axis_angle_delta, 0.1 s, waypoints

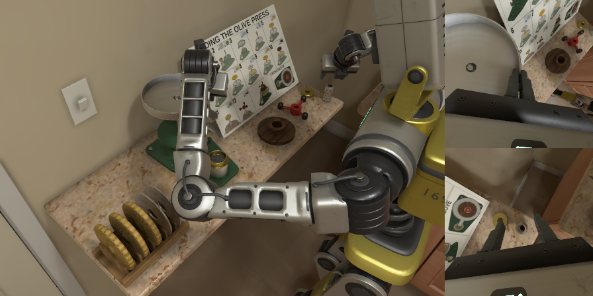R 311 -422 102, 28 -47 -84, -86 -51 0, 58. L 509 26 220, 24 -50 -83, -91 -41 -2, 4. Base. Camera 35 668 827, 39 -58 -71, -83 -55 -1

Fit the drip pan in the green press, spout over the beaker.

right position: 0.0 0.0 0.0; rotation: 0.13 0.33 0.93 0.5
left position: -0.1 0.1 -2.0; rotation: -0.94 0.27 -0.19 1.7; gripper: 0.0
base: 0.0 0.0 0.0
